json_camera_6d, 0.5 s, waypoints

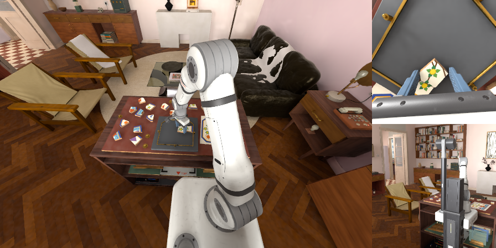R -32 28 824, 0 62 78, -67 -58 46, 62. Base. Head 3 52. Camera 1530, 0 -62 -78
{"arm": {"position": [-0.032, 0.028, 0.824], "rotation": [-0.745, 0.523, -0.415, -0.667, -0.583, 0.464], "gripper": 0.062}, "base": [0.000, 0.000, 0.000], "head": [0.052, 0.900]}

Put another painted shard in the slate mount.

{"arm": {"position": [-0.032, 0.012, 0.804], "rotation": [-0.748, 0.518, -0.414, -0.663, -0.584, 0.468], "gripper": 0.062}, "base": [0.000, 0.000, 0.000], "head": [0.052, 0.899]}
